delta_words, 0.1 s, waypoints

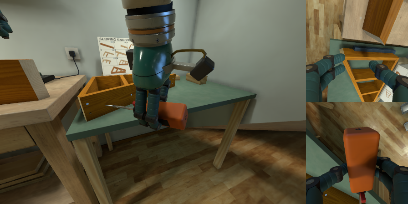R 12 121 210, 9 94 32, -41 33 -85, 35, tips 0 -21 142, 12 30 148, -12 31 148. L -353 -56 283, -1 94 35, -49 -31 81, 44, tips 0 31 145, 12 -30 147, -12 -30 147. Base. Head 0 25. Camera 234, 0 42 91, 100 0 0

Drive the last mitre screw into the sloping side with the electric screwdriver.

R left 35 down 32 near 20 tipnear 1 cw 8 tipleft 8 close 15t500532481i500468489m500467488 L right 0 tipaway 0 close 1t500500500i500500500m500500500 B500500500 E500498
